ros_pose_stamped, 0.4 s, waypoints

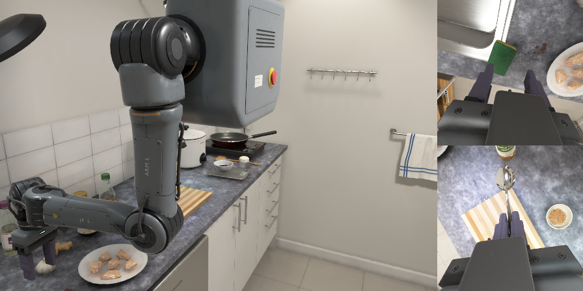R 527 -441 199, 17 47 -87, 94 -35 0, 9. L 410 251 155, 0 0 -100, 8 -100 0, 55. Base. Camera -324 746 708, 40 -87 -28, -91 -42 1
right_pose: {position: {x: 0.5274, y: -0.4411, z: 0.1990}, orientation: {x: -0.793, y: -0.552, z: -0.212, w: 0.148}}
right_gripper: {position: 0.0088}
left_pose: {position: {x: 0.4100, y: 0.2507, z: 0.1549}, orientation: {x: -0.999, y: -0.041, z: -0.002, w: 0.001}}
left_gripper: {position: 0.0553}
base: {forward: 0.0000, left: 0.0000, turn_left: 0.000}

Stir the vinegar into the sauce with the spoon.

right_pose: {position: {x: 0.5271, y: -0.4397, z: 0.1988}, orientation: {x: -0.793, y: -0.552, z: -0.212, w: 0.148}}
right_gripper: {position: 0.0000}
left_pose: {position: {x: 0.4100, y: 0.2507, z: 0.1548}, orientation: {x: -0.999, y: -0.041, z: -0.002, w: 0.001}}
base: {forward: 0.0001, left: -0.0001, turn_left: 0.000}
